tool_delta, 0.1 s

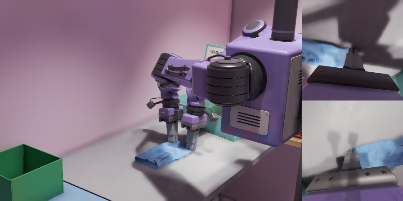R 158 611 1460, -9 99 -9, -63 -13 -76, 3. L 94 609 1525, 8 98 -19, 64 10 76, 4. Base. Camera 625, 1 29 96, 100 -2 0

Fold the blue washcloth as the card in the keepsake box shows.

R499500499500500500502 L500498499500500500496 B500500500
